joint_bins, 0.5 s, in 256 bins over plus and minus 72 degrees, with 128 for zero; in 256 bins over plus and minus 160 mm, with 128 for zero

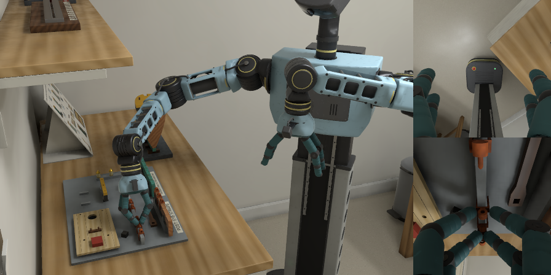R joints 47 69 -59 81 -89 61 50, 527 -409 52, 26 25 -93, -70 71 0, 15, tips 18 -14 132, 19 17 131, -19 9 131, -19 -7 132. L joints 104 18 -84 83 -78 101 -23, 474 28 311, 0 0 -100, 0 -100 0, 112, tips 19 66 131, 19 -66 131, -19 -66 131, -19 66 131. Torso joints 760. Base. Camera 1444 268 822, -82 -40 -41, -44 90 -1

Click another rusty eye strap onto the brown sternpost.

131 131 130 132 129 132 130 1 128 133 126 128 121 126 128 124 125 128 133 125 128 128 128 128 128 128 128 255 128 128 128 128 128 128 128 128 128 128 128 128 128 128 128 128
